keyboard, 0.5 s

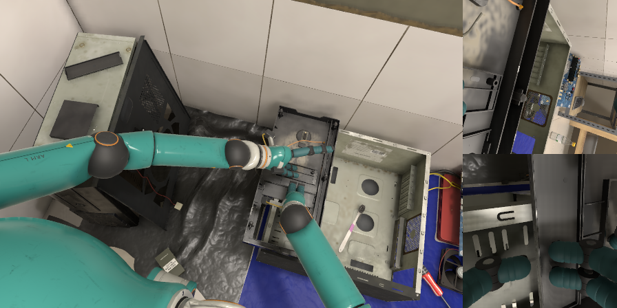R 170 955 280, 12 89 44, 26 -46 85, 13, tips 0 -16 129, 12 15 131, -12 15 131. L 215 870 370, 88 47 12, 46 -88 7, 126, tips 0 75 145, 12 -73 147, -12 -74 147. Camera 1163, 0 91 41, 100 0 0

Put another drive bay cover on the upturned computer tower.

R> d1 f1 w2 x9 thumb 0 5 0 index 0 -5 0 middle 0 -5 -1 L> index 0 -1 0
